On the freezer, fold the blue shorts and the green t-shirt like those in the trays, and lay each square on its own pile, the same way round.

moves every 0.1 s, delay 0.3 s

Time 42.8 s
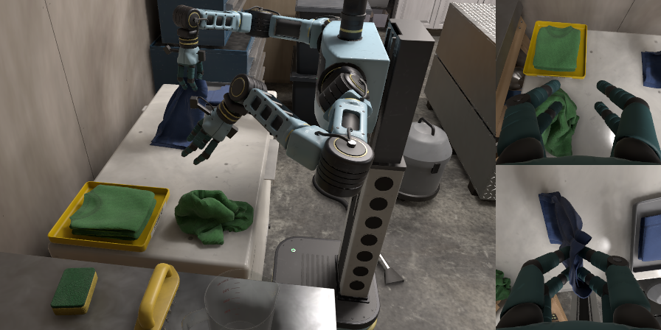C536 R453641561499600497533503594002t518487629i519504629m481504629r481487630e510605611 L466644464437577507507497600050t518533631i519467631m481467631r481533631e547610400

R503467519501512499500e506472502
R503471519501512499500e508473503
R503478519501513500500e509477505
R504483519501514500500e508483506
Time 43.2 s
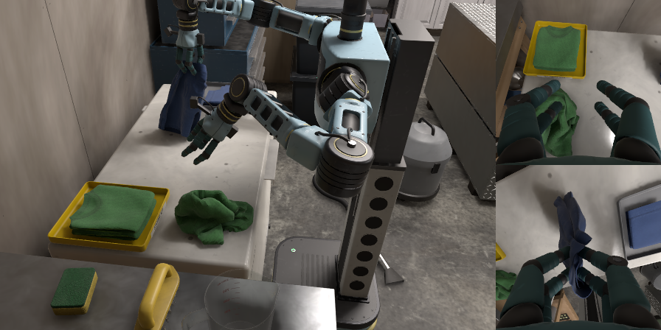C536 R453629566500600499546501589002t518487629i519504629m481504629r481487630e512595612 L466644464437577507507497600050t518533631i519467631m481467631r481533631e547610400

R504487520501515500500
R505489521500516500500
R505490522500517500500
R505491522500517500500
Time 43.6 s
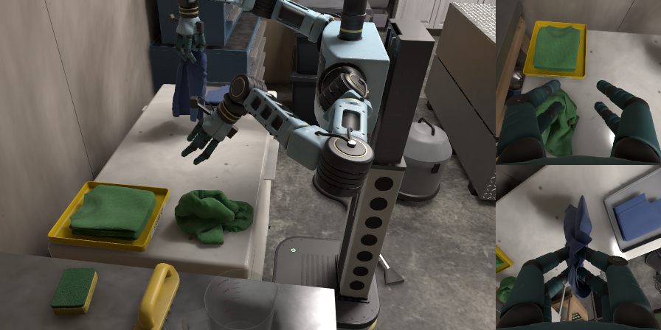C536 R453623571500600500557500582002t518487629i519504629m481504629r481487630e514589613 L466644464437577507507497600050t518533631i519467631m481467631r481533631e547610400

R505492523501516500500e509494510
R505492524501516500500e511491510
R505493524500516500500e511491510
R506494525500516500500
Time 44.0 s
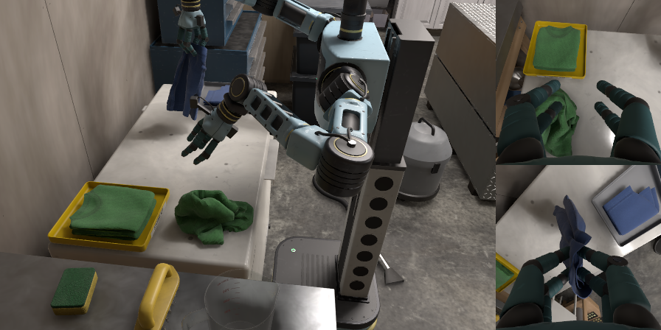C536 R454620579500600500573500569002t518487629i519504629m481504629r481487630e517587618 L466644464437577507507497600050t518533631i519467631m481467631r481533631e547610400

R506494525500516500500
R506495526500516500500
R505496526500515500500
R505497526501515500500
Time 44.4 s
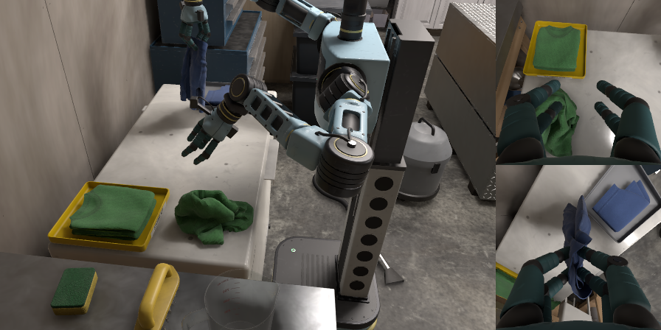C536 R456618586500600500583500556002t517487629i519504629m481504629r481487630e520585621 L466644464437577507507497600050t518533631i519467631m481467631r481533631e547610400

R505497525501515500500
R506498524501515500500
R506499524500515500500
R506499524500514500500
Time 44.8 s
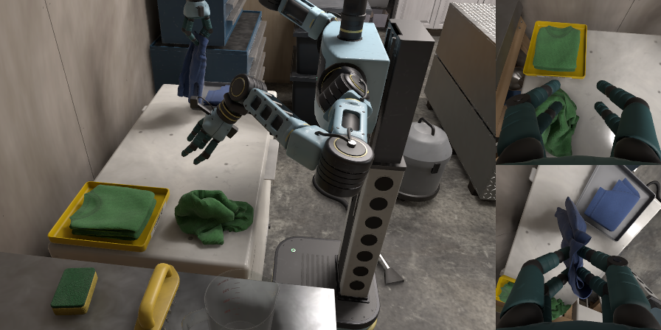C536 R457617596500600500592500539001t517487629i519504629m481504629r481488630e524585626 L466644464437577507507497600050t518533631i519467631m481467631r481533631e547610400

R506500524500514500500
R506500524500513500500
R506501524500513500500
R506501523500512500500
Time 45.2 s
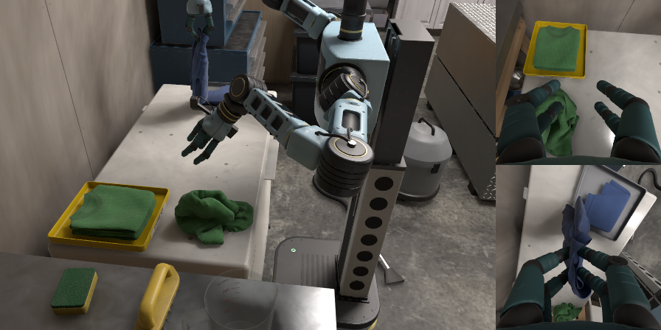C536 R458617603500600500597500525001t517487629i519504629m481504629r481488630e526586628 L466644464437577507507497600050t518533631i519467631m481467631r481533631e547610400

R506501523501512500500
R505502522501511501500
R505502521501511501500
R505502520500510500500
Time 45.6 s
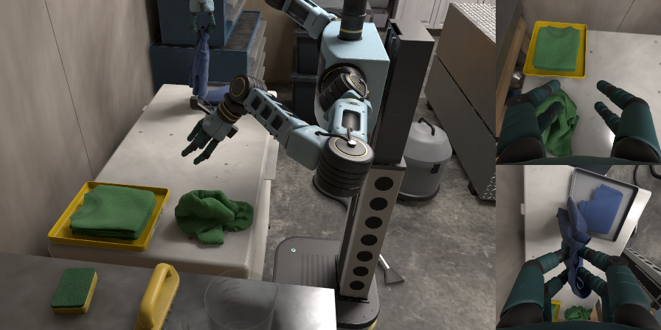C536 R459617610500600500599500511001t517487629i519504629m481504629r481488630e528586632 L466644464437577507507497600050t518533631i519467631m481467631r481533631e547610400

R505502519500510500500
R505502519500509500500
R505502517500509500500
R505502515500508500500
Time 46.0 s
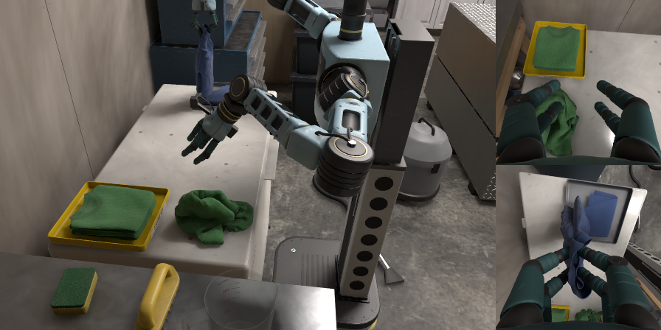C536 R460618617500600500600500499001t517487629i519504629m481504629r481488630e531587634 L466644464437577507507497600050t518533631i519467631m481467631r481533631e547610400

R504501510
hold
hold
R501499500
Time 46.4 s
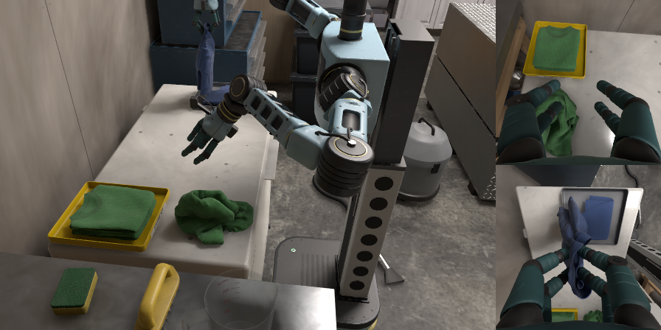C536 R462619623500600500599500489001t517487629i519504629m481504629r481488630e533588636 L466644464437577507507497600050t518533631i519467631m481467631r481533631e547610400

hold
hold
hold
hold
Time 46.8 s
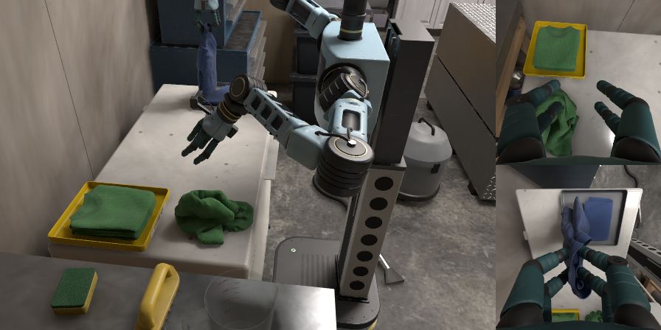C536 R462619624500600500599500488001t517487629i519504629m481504629r481488630e533588637 L466644464437577507507497600050t518533631i519467631m481467631r481533631e547610400

hold
hold
hold
hold
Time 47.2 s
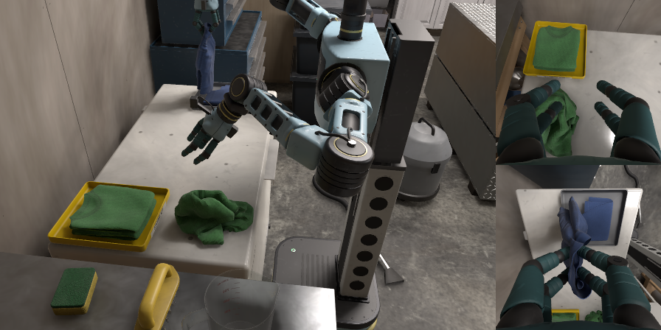C536 R462619624500600500599500488001t517487629i519504629m481504629r481488630e533588637 L466644464437577507507497600050t518533631i519467631m481467631r481533631e547610400

hold
hold
hold
hold
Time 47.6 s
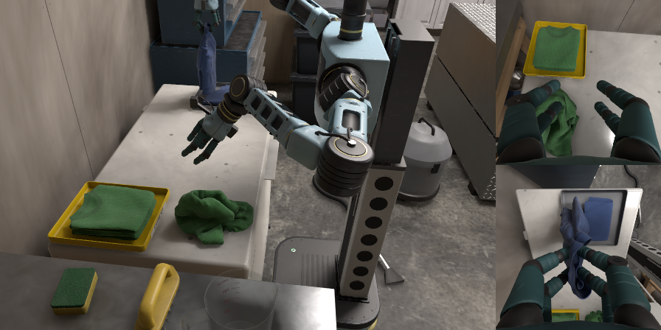C536 R462619624500600500599500488001t517487629i519504629m481504629r481488630e533588637 L466644464437577507507497600050t518533631i519467631m481467631r481533631e547610400

hold
hold
hold
hold
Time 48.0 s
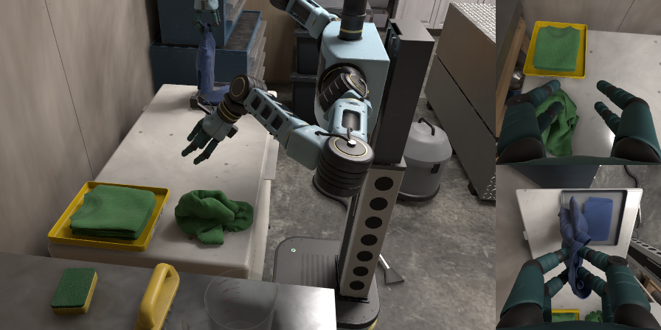C536 R462619624500600500599500488001t517487629i519504629m481504629r481488630e533588637 L466644464437577507507497600050t518533631i519467631m481467631r481533631e547610400

R502499499
R504501499
R507502498
R510504498
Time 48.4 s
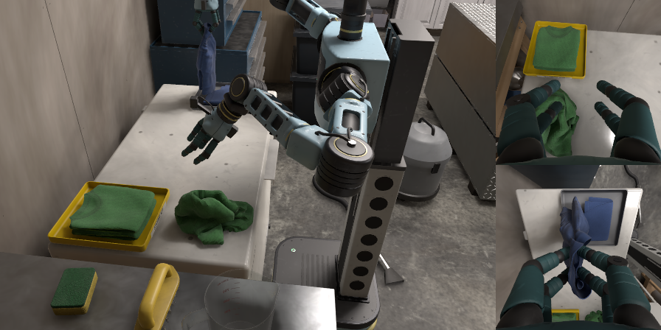C536 R462619624500600500599500488001t517487629i519504629m481504629r481488630e533588637 L466644464437577507507497600050t518533631i519467631m481467631r481533631e547610400

R511505498
R512506497
R513507497
R515507497
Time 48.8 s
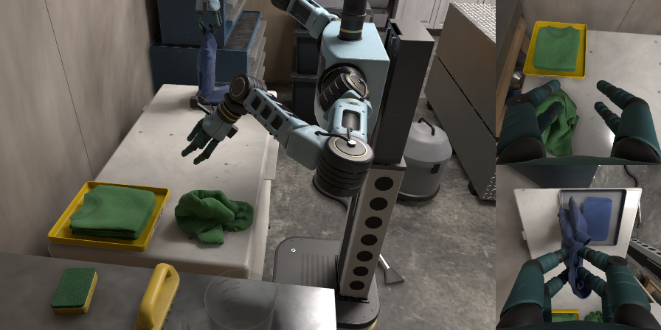C536 R463620623500600500599500488001t517487629i519504629m481504629r481488630e535589638 L466644464437577507507497600050t518533631i519467631m481467631r481533631e547610400

R516508497
R516508497
R517509498
R517509498
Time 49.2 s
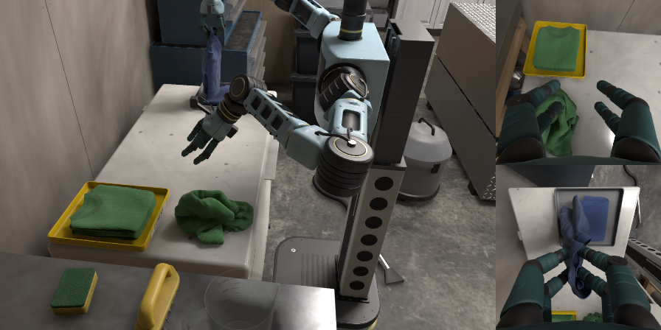C536 R468623622500600500599500488001t517487629i519504629m481504629r481488630e539591641 L466644464437577507507497600050t518533631i519467631m481467631r481533631e547610400

R518510498
R518510498
R519510498
R519510497
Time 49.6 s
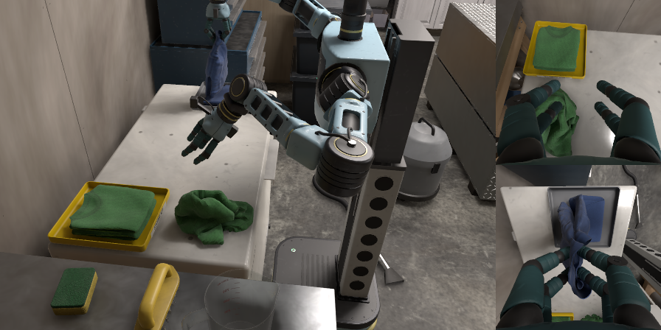C536 R473626622500600500599500488001t517487629i519504629m481504629r481488630e543593644 L466644464437577507507497600050t518533631i519467631m481467631r481533631e547610400

R519511497
R518511497
R518512498
R517512498
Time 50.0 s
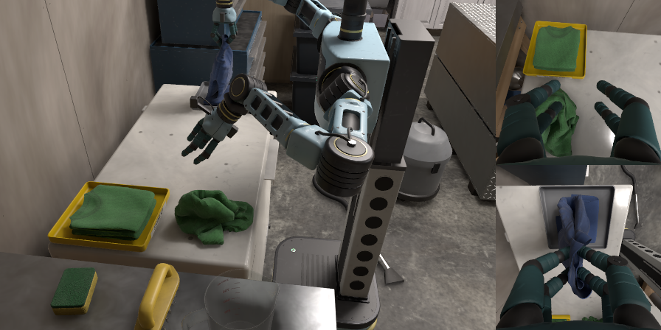C536 R479629621500600500599500488001t517487629i519504629m481504629r481488630e547595647 L466644464437577507507497600050t518533631i519467631m481467631r481533631e547610400

R517512498
R516512498
R516513497
R515513498
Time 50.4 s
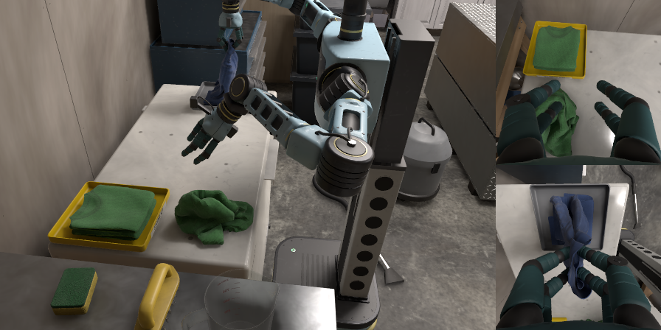C536 R484633620500600500599500488001t517487629i519504629m481504629r481488630e552598649 L466644464437577507507497600050t518533631i519467631m481467631r481533631e547610400

R515513497
R514512498
R513512498
R512512498
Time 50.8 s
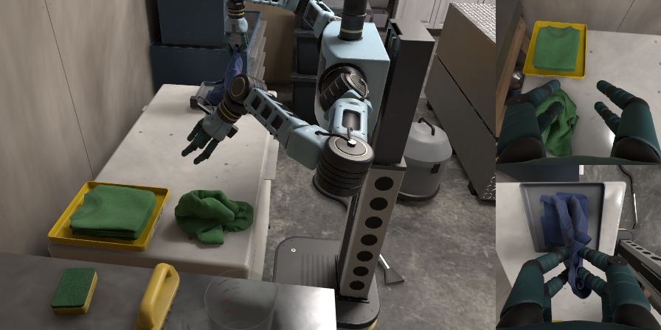C536 R489638620500600500599500488001t517487629i519504629m481504629r481488630e556600651 L466644464437577507507497600050t518533631i519467631m481467631r481533631e547610400

R511511499
R511511499
R510510499
R509509499
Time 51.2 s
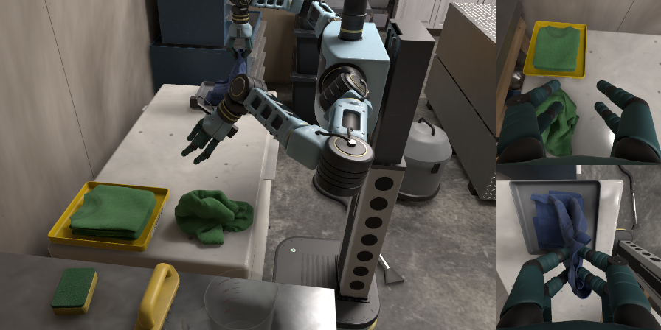C536 R493643619500600500599500488001t517487629i519504629m481504629r481488630e561602652 L466644464437577507507497600050t518533631i519467631m481467631r481533631e547610400

R507508498
R505505499
hold
hold
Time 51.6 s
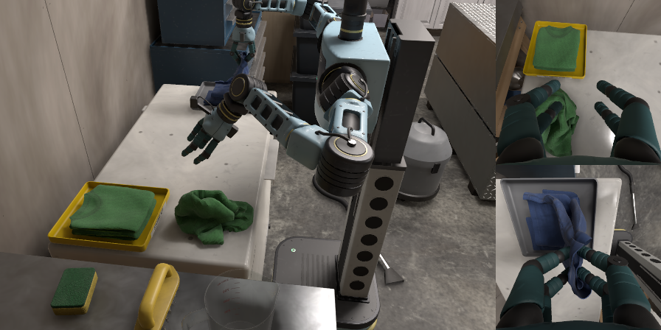C536 R496645619500600500599500489001t517487629i519504629m481504629r481488630e563603652 L466644465437577507507497600050t518533631i519467631m481467631r481533631e547610400

hold
R504500499
R507500499
R510500498
R512500498
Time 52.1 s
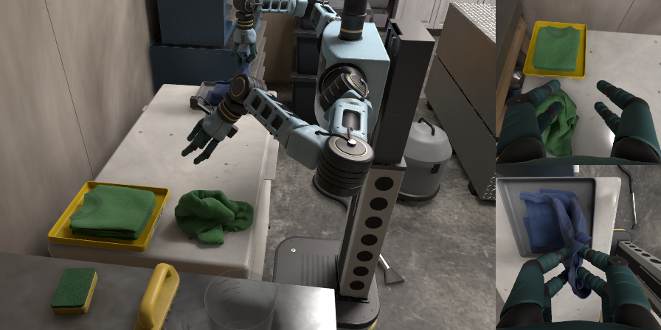C536 R497647619500600500599500488001t517487629i519504629m481504629r481488630e564604653 L466644464437577507507497600050t518533631i519467631m481467631r481533631e547610400

R513501498
R514501498499501500500
R514501498
R514501497
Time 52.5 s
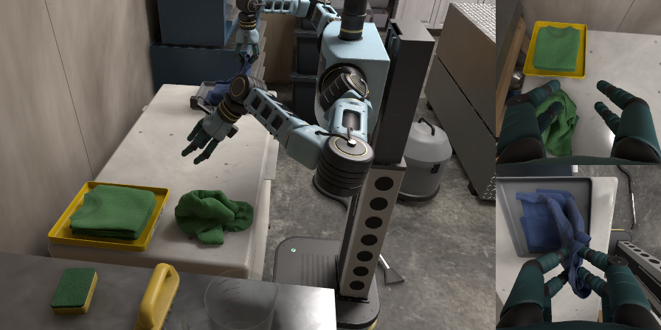C536 R499647618500600500599500488001t517487629i519504629m481504629r481488630e566605653 L466644464437577507507497600050t518533631i519467631m481467631r481533631e547610400

R513501497
R511500498
hold
hold
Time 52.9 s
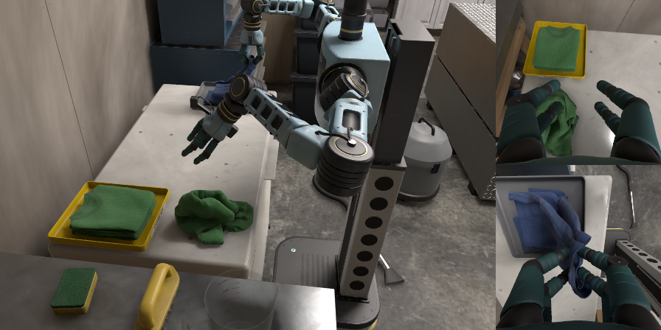C536 R504648618500600499599500488001t517487629i519504629m481504629r481488630e571606653 L466644465437577507507497600050t518533631i519467631m481467631r481533631e547610400

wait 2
R504502499501500500500
R507504498
R506506499
R501507500
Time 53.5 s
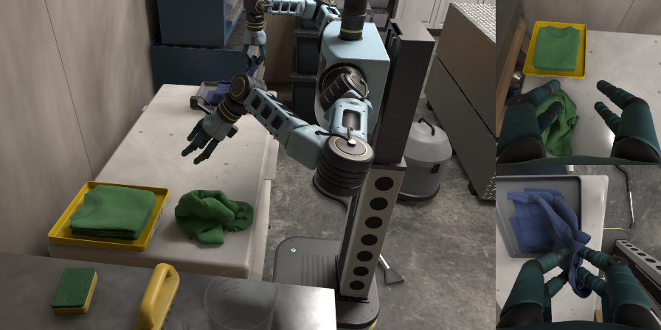C536 R506648618500600499599500488001t517487629i519504629m481504629r481488630e572606653 L466644465437577507507497600050t518533631i519467631m481467631r481533631e547610400

R494508501
R488508502
R484508503
R481507503
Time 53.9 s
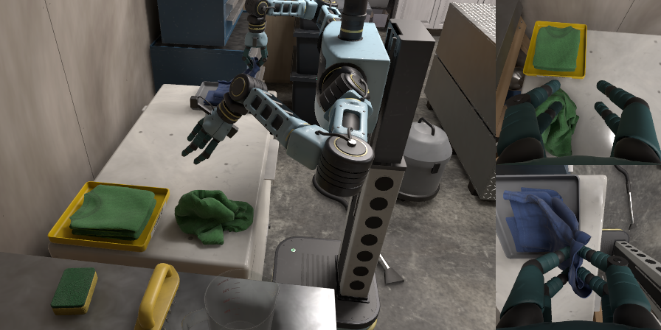C536 R507649617500600500599500488001t517487629i519504629m481504629r481488630e573607653 L466644464437577507507497600050t518533631i519467631m481467631r481533631e547610400

R480505503
R480504503e484494498
R480502503e483493498
R479501503e481492497
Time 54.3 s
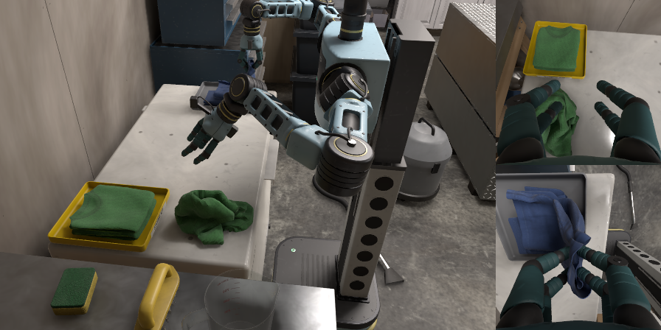C536 R501652618500600500599500488001t517487629i519504629m481504629r481488630e568606653 L466644465437577507507497600050t518533631i519467631m481467631r481533631e547610400

R478501503
R477502503
R477503503
R478503503500500500500
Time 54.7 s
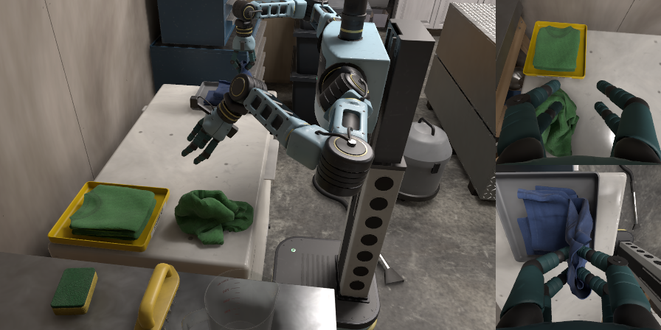C536 R494653619501600500599499488001t517487629i519504629m481504629r481488630e562604652 L466644464437577507507497600050t518533631i519467631m481467631r481533631e547609400

R479505503500500498500
R479508503500500497500
R479511503500500497500
R479513503500500497500
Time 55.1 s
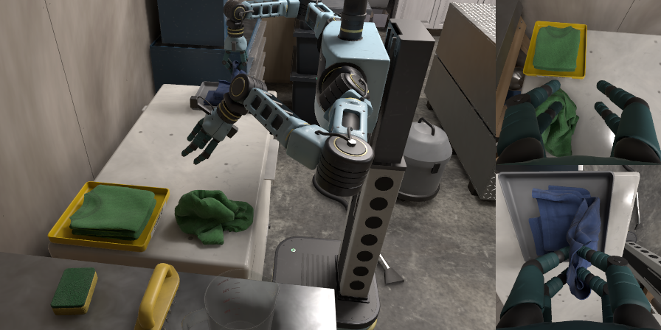C536 R487654620501600500599499488001t517487629i519504629m481504629r481488630e557603651 L466644464437577507507497600050t518533631i519467631m481467631r481533631e547609400

R480514502500500497500
R482515502500500497500
R483515502500500496500
R484515502499500496500
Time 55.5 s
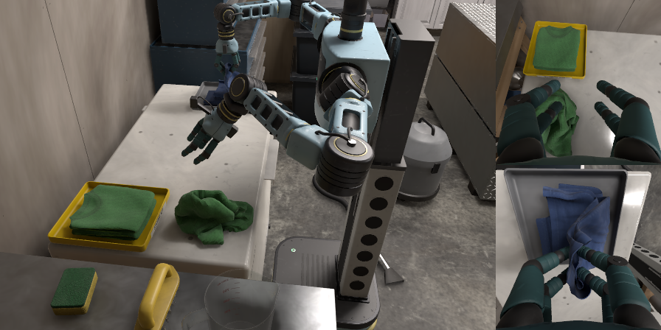C536 R480658621505600500599495488001t517487629i519504629m481504629r481488630e549602648 L466644464437577507507497600050t518533631i519467631m481467631r481533631e547609400

R485515502499500496500
R486516502499500496500
R487516502500500496500
R488516502500500496500
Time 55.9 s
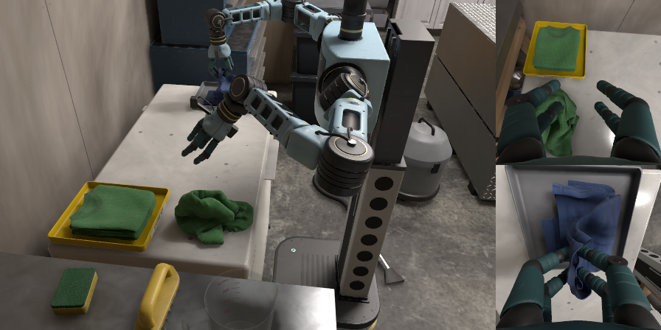C536 R474663622510600499599490488001t517487629i519504629m481505629r481488630e541603645 L466644464437577507507497600050t518533631i519467631m481467631r481533631e547610400

R490515501500501497500
R492515501500501497500
R494514500500500497500
R495513500
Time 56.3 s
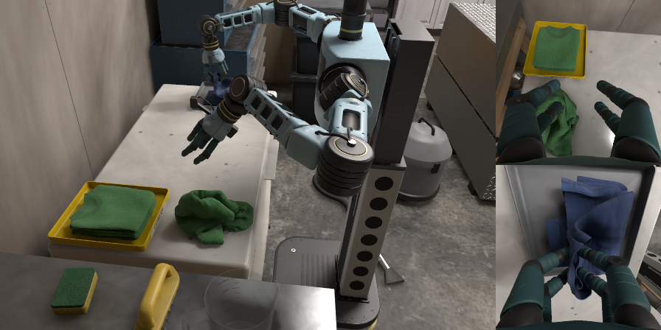C536 R469668622515599498598485489001t517487629i519505629m481505629r481488629e535605641 L466644464437577507507497600050t518533631i519467631m481467631r481533631e547610400

R496512500500500498500
R497511501
R499508501
hold
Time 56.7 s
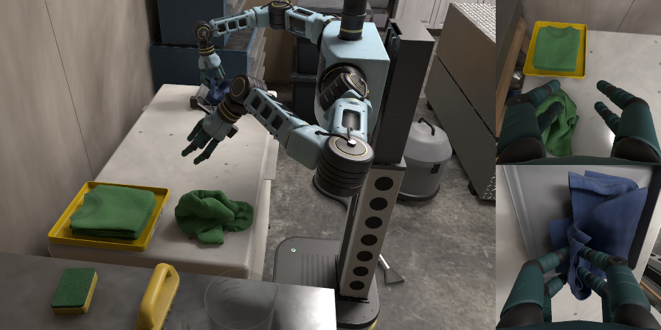C536 R466673623519598498598481489001t517487629i519505629m481505629r481488629e530607638 L466644464437577507507497600050t518533631i519467631m481467631r481533631e547610400

R501501500500500500500
hold
hold
hold
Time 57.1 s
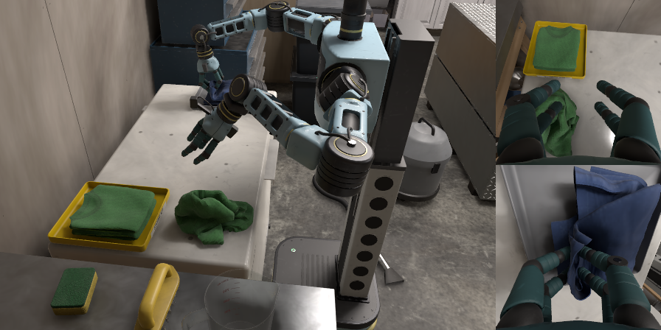C536 R465676623520598498597480489001t517487629i519505629m481505629r481488629e529608637 L466644464437577507507497600050t518533631i519467631m481467631r481533631e547610400

Rt501520489i500471478m500470477r500532479
R501499500499500499500t501504497i500492493m500491493r500513493
R500499500t501485502i500520502m500520502r500487501
Rt501478502i500531502m500531502r500477502
R499498500t501476502i500534502m500534501r500472502
R498497501t500486501i500524501m500529499r500481501
R496495501t500496500i500509500m500511499r500492500
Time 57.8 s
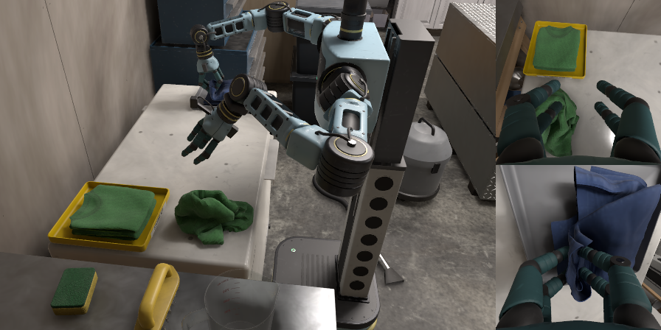C536 R465676623521598497597479489024t518476630i519516630m481516630r481481630e528608636 L466644464437577507507497600050t518533631i519467631m481467631r481533631e547610400

R493494501t500501500i500501500m500501500r500499500
R489493501501500502500t500503500i500494500m500492501r500506500
R486491502501500504500t500508499i500486498m500485499r500513498
R484488502501500507500t500512498i500479496m500479497r500520496
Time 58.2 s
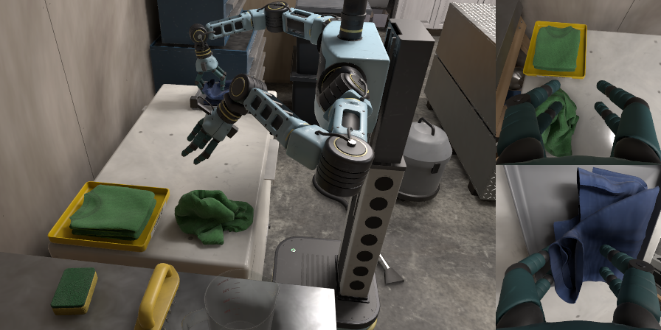C536 R464675623521598497597479489058t519463631i519538631m481541630r481463631e528608636 L466644464437577507507497600050t518533631i519467631m481467631r481533631e547610400

R484484502501500509500i500485497m500485497r500515497
R486479502502500510500t500507499i500492499m500491499r500509499e504489502
R490475502502500511500t500504501i500498501m500498501r500503501e508487506
R497470500502500511500t500489502i500517503m500515503r500483503e515486511
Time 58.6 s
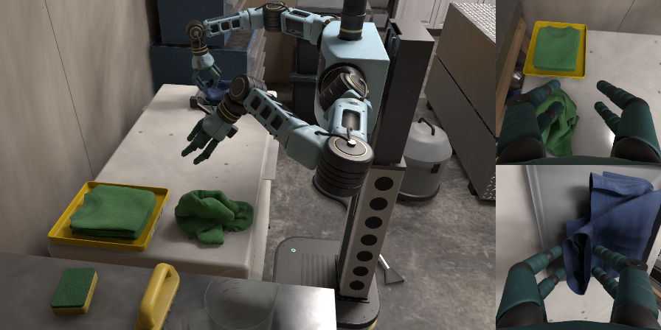C536 R459672623517599498598483489035t519472630i519523629m481525629r481477629e526607634 L466644464437577507507497600050t518533631i519467631m481467631r481533631e547610400

R505466497501500510500e519485514
R515462494
R524462492i500507500m500507500
R531465489500500501500
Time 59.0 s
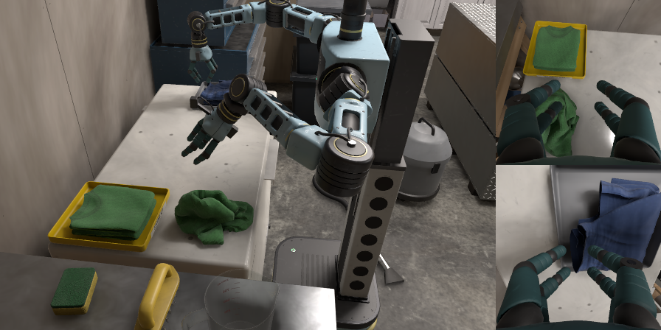C536 R456664624505600500599495488036t519472631i519525630m481525630r481476630e528603636 L466644464437577507507497600050t518533631i519467631m481467631r481533631e547610400

R534469487
R532476488
R527483490
R518491494
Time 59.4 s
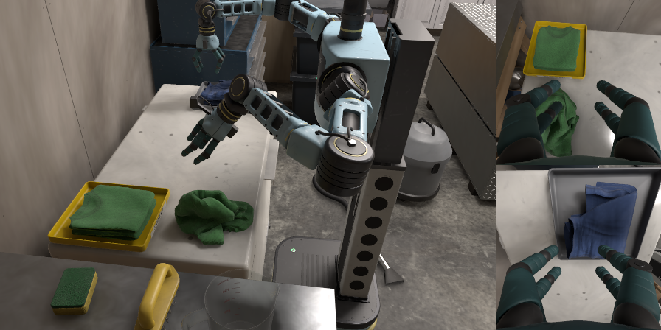C536 R463652621500600500599500488054t519465631i519535631m481535631r481465631e536599641 L466644464437577507507497600050t518533631i519467631m481467631r481533631e547609400

hold
hold
R502499499
hold
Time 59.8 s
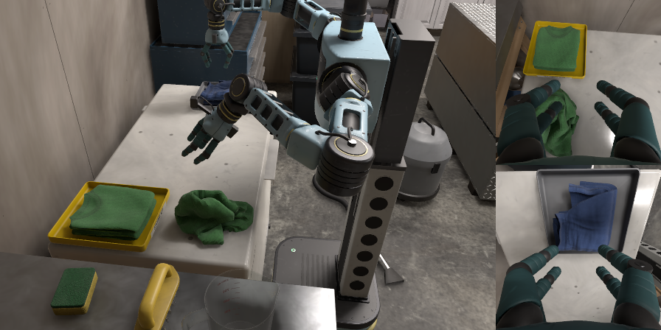C536 R471647618500600500599500488055t519465631i519536631m481536631r481465631e542598645 L466644464437577507507497600050t518533631i519467631m481467631r481533631e547609400

hold
R503499495496500501500t500488500i500512500m500512500r500488500 L504502496499502498500t500512500i500488500m500488500r500512500
R505498489492500501500t500487500i500513500r500487500 L507504492498503496500
R507497483488500502500i500511500m500511500 L510507488497505493500i500489500m500489500
R508496479486500502500 L512508486497505492500
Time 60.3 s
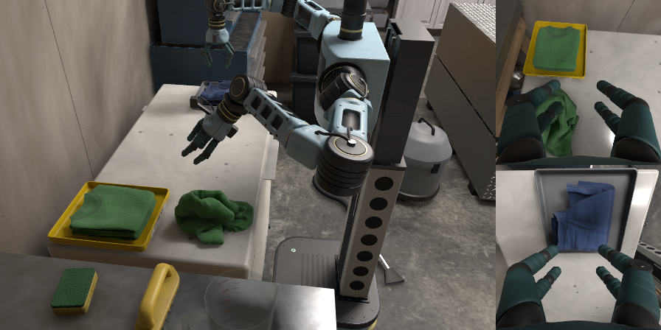C536 R471647618500600500599500488055t519465631i519536631m481536631r481465631e543598645 L466644464437577507507497600050t518533631i519467631m481467631r481533631e547609400

R509495476483500502500 L513509484496506490500
R510496474482500502500 L514510482496507489500
R511495472480500503500 L515511481495508488500m500499500e509510500
R511496471479500503500 L517511480495508488500
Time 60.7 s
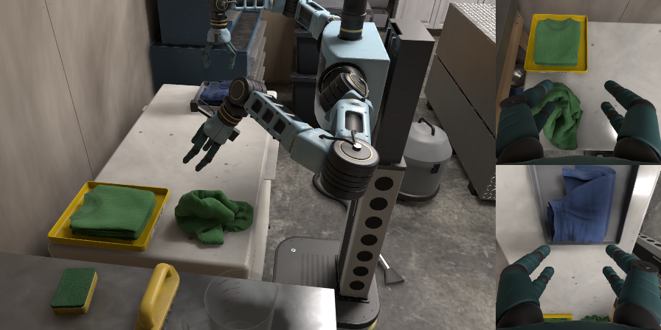C536 R473646613499599489599500488078t519452631i519547631m481547631r481453631e545599646 L469646461442581507511499599073t518545631i519456631m481456631r481544631e550612399

R511495470478500503500 L517511480495508488500
R511495470478500503500 L517512480495507488500
R511495471479500503500 L516512480494507488500
R511496472480500503500 L515512480494507488500
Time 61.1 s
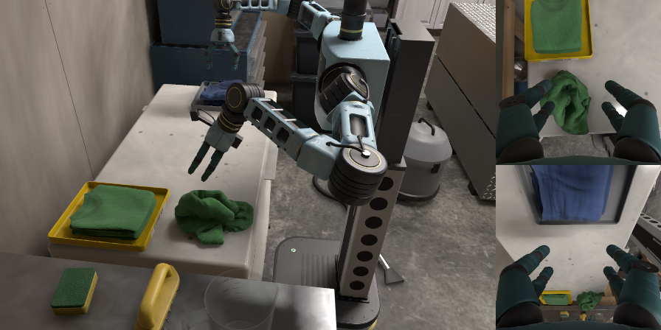C536 R476645604496595469599500488079t519452631i519547631m481547631r481452631e549601648 L474650455454588508520502598074t518545631i519455631m481455631r481545631e554615399

R510496473481500502500 L515510482495507489500
R509497475482500502500 L514510483496506490500
R508497478484500502500 L512509485496506491500
R507498481486500502500 L510507488497505493500
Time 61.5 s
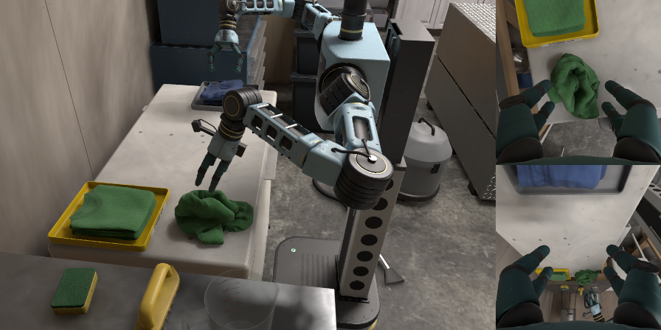C536 R479643594494585447599500488079t519452631i519547631m481547631r481452631e554604650 L479654449467594506528504596074t518545631i519455631m481455631r481545631e557617399

R506498488 L507504492497503495500
hold
R502499498
hold
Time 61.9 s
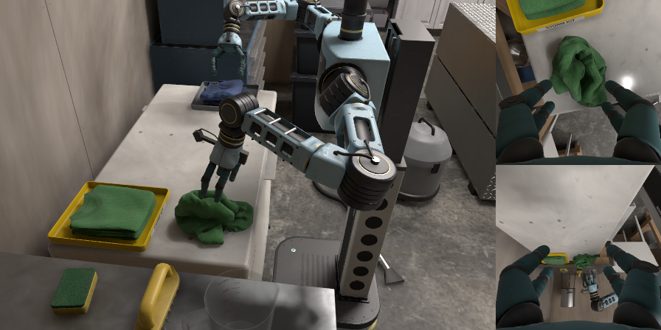C536 R482642586492574433599500488079t519452631i519547631m481547631r481452631e557606651 L484657444477597504535505593074t518545631i519455631m481455631r481545631e558618399

hold
hold
hold
L501500499
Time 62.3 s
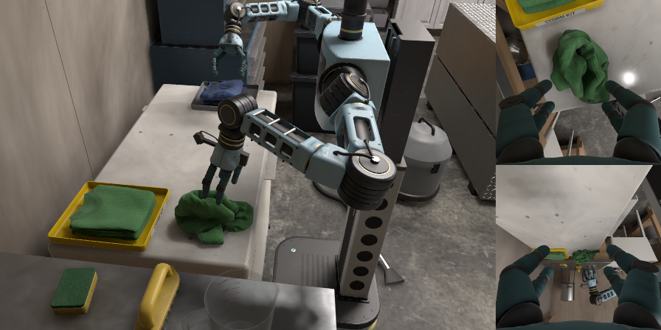C536 R482642584492571430599500488079t519452631i519547631m481547631r481452631e558606651 L484658443480598502537505593074t518545631i519455631m481455631r481545631e558617399

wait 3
L500503500501499501500t500495500i500505500m500505500r500495500
L499507499501498501500
L498510499501496502500t500495500r500495500
L497512498501495502500t500496500i500504500m500505500r500496500
